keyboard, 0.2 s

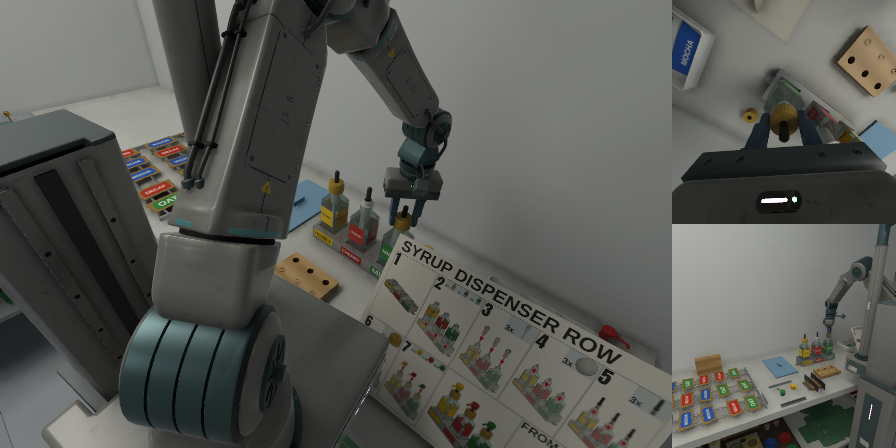R 180 468 583, -1 100 -1, -100 -1 1, 39. Base. Camera 648, 4 64 76, 100 -6 0

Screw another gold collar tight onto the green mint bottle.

> e24 x10
